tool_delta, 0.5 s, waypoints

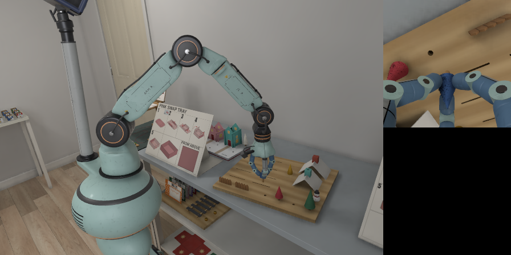R 220 604 932, 1 100 0, 5 0 100, 15, tips 0 -15 146, 13 8 146, -14 8 146. Base. Camera 701, -4 38 93, 99 10 0

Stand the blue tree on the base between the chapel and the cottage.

R512697470499499494486t500510495i487493492m514493492 B500500500
